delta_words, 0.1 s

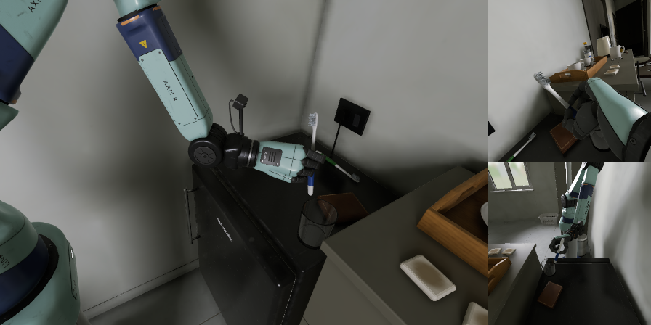R 176 332 478, 80 43 43, 58 -37 -72, 2, tips 18 34 107, 18 57 108, 6 44 68, -10 42 60, -22 40 55. Camera 512, 3 59 81, 100 -6 0

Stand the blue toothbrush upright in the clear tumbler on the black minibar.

R right 2 up 5 near 26 tipaway 8 cw 9 tipright 1 close 2t500502499i500497499m500500500l500500500
